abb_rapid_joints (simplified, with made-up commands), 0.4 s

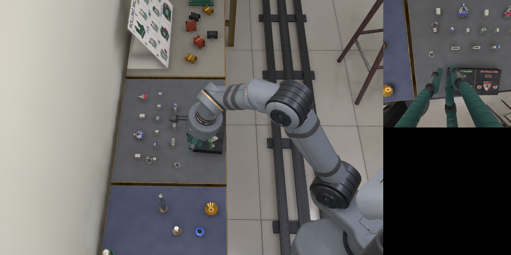R joints -27 -17 29 101 -10 42 96, 516 379 69, 16 17 -97, 88 41 22, 25. Torso joints 624. Base. Camera -232 526 1345, 53 -10 -84, -23 -97 -3
MoveAbsJ [-26.7,-17.2,29.1,100.8,-9.6,42.3,96.4], v10, fine, tool0;
g_MoveTo 25.2;
Set_torso [624.1];
Set_base [0.0,0.0,0.0];

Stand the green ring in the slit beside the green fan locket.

MoveAbsJ [-25.3,-27.9,26.7,109.0,-10.9,26.8,72.7], v150, fine, tool0;
Set_base [0.0,-0.1,0.0];
